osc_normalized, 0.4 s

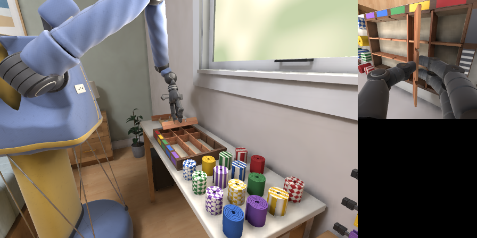R 640 12 120, 12 -48 -87, -20 84 -50, 0, tips 0 -13 176, 15 9 177, -15 9 177. Base. Camera 530 -929 434, 11 94 -31, 99 -12 -3

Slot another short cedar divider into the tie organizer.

[0.125, -0.575, -0.005, -0.002, 0.009, 0.036, 1.00, 0.000, 0.000, 0.000, 0.000, 0.000, 0.000, 0.000, 0.000, 0.000, 0.000, 0.000, 0.000]
